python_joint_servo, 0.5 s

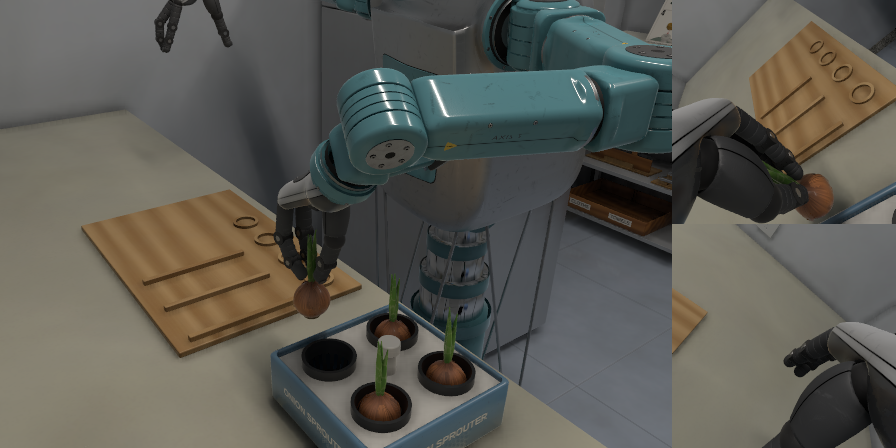R joints 111 70 -77 130 78 -88 59, 442 -275 1114, 0 0 -100, 100 0 0, 96, tips 15 -12 123, 21 106 124, 4 106 125. L joints 95 73 -86 84 123 -73 -65, 483 388 990, 0 -1 -100, -31 95 -1, 4, tips 16 -36 124, 21 -55 125, 4 -55 125. Torso joints 290. Base. Camera 716 949 1345, -38 -81 -44, -91 42 1
right.servo_j([1.936, 1.223, -1.344, 2.270, 1.353, -1.530, 1.036])
right.gripper.move(0.096)
right.move_thumb(0.015, -0.012, 0.123)
right.move_index(0.021, 0.106, 0.124)
right.move_middle(0.004, 0.106, 0.125)
left.servo_j([1.651, 1.274, -1.507, 1.472, 2.143, -1.270, -1.143])
left.gripper.move(0.004)
left.move_thumb(0.016, -0.036, 0.124)
left.move_index(0.021, -0.055, 0.125)
left.move_middle(0.004, -0.055, 0.125)
torso.move(0.290)
base.move(0.000, 0.000, 0.000)

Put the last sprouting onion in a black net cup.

right.servo_j([1.940, 1.223, -1.342, 2.270, 1.357, -1.534, 1.035])
left.servo_j([1.692, 1.250, -1.565, 1.232, 2.200, -1.379, -1.335])
left.gripper.move(0.000)
left.move_thumb(0.015, -0.041, 0.123)
left.move_index(0.021, -0.053, 0.124)
left.move_middle(0.004, -0.054, 0.125)
torso.move(0.288)
